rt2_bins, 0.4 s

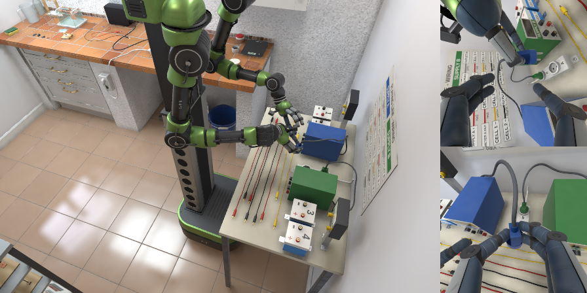R 447 -9 195, 68 26 -69, 30 -95 -7, 10, tips 0 -12 144, 12 15 146, -12 15 146. L 419 68 229, 72 -63 -29, -17 23 -96, 64, tips 0 41 146, 12 -39 147, -12 -40 147. Base. Camera 480 -906 1180, -28 59 -76, 92 38 -4

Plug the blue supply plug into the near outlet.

0 153 131 102 110 107 82 255 128 128 128 128 128 128 128 128 128 124 136 127 128 128 128 125 128 128 128 128 128 128 128 128 128 128 128 128
